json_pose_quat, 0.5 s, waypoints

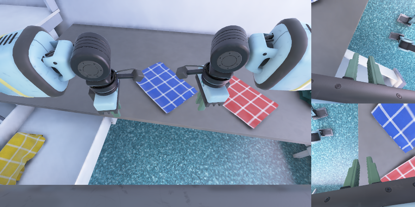R 462 -149 891, 5 0 -100, 99 10 5, 17. L 440 126 890, 5 0 -100, -100 -8 -5, 20. Base. Head 0 54. Camera 197 1 1266, 58 0 -81, 0 -100 0
{"right": {"position": [0.462, -0.149, 0.891], "rotation": [0.016, 0.671, 0.741, 0.017], "gripper": 0.017}, "left": {"position": [0.440, 0.126, 0.890], "rotation": [0.017, -0.736, 0.676, -0.017], "gripper": 0.020}, "base": [0.000, 0.000, 0.000], "head": [-0.001, 0.951]}

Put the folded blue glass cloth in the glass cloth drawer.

{"right": {"position": [0.564, -0.149, 0.883], "rotation": [0.008, 0.599, 0.801, 0.013], "gripper": 0.013}, "left": {"position": [0.506, 0.040, 0.881], "rotation": [0.011, -0.795, 0.607, -0.013], "gripper": 0.013}}
